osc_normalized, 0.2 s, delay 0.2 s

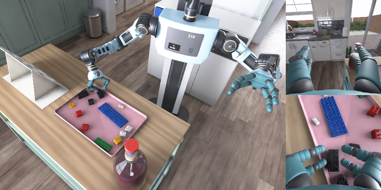R 400 -383 834, 38 46 -80, 77 -64 0, 32, tips 19 -24 109, 19 24 109, -19 24 109, -19 -24 109. L 528 291 1214, 95 -30 -7, -30 -95 -6, 112, tips 19 66 131, 19 -66 131, -19 -66 131, -19 66 131. Base. Camera 1054 50 1660, -65 -17 -74, -32 94 6

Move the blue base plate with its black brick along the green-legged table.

[0.002, 0.006, -0.082, 0.000, 0.000, 0.000, 0.43, 0.000, 0.000, 0.000, 0.000, 0.000, 0.000, 0.000, 0.000, 0.000, 0.000, 0.000, 0.000, 0.000, 0.000, 0.000, 0.000, 0.000, 0.000, -1.00, 0.000, 0.000, 0.000, 0.000, 0.000, 0.000, 0.000, 0.000, 0.000, 0.000, 0.000, 0.000, 0.000, 0.000, 0.000]
